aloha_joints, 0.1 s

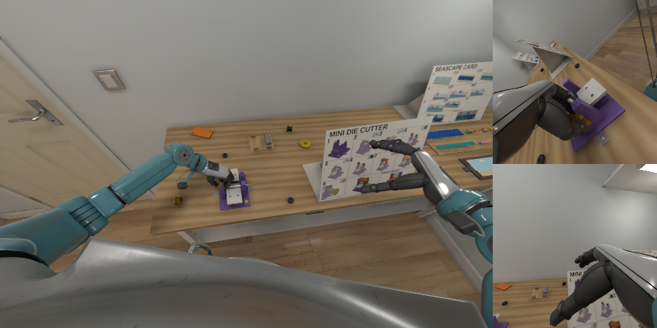R joints -20 24 24 144 56 -55 29, 368 -245 1210, 41 65 -64, 91 -22 35, 96, tips 15 -12 123, 21 106 124, 4 106 125. L joints 24 33 -40 87 67 -60 -51, 410 158 935, 1 0 -100, -28 96 0, 21, tips 15 -28 124, 24 -64 125, 6 -64 125. Torso joints 506. Base. Camera 92 11 1552, 57 9 -82, 15 -99 0
[0.412, 0.577, -0.702, 1.525, 1.174, -1.044, -0.898, 0.22, 0.015, -0.028, 0.124, 0.024, -0.064, 0.125, 0.006, -0.064, 0.125, -0.345, 0.418, 0.418, 2.509, 0.979, -0.969, 0.513, 1.00, 0.015, -0.012, 0.123, 0.021, 0.106, 0.124, 0.004, 0.106, 0.125, 0.506, 0.000, 0.000, 0.000]

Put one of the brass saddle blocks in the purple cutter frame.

[0.413, 0.577, -0.702, 1.525, 1.174, -1.044, -0.898, 0.25, 0.015, -0.026, 0.124, 0.024, -0.067, 0.125, 0.006, -0.067, 0.125, -0.345, 0.418, 0.418, 2.509, 0.979, -0.969, 0.513, 1.00, 0.015, -0.012, 0.123, 0.021, 0.106, 0.124, 0.004, 0.106, 0.125, 0.506, 0.000, 0.000, 0.000]
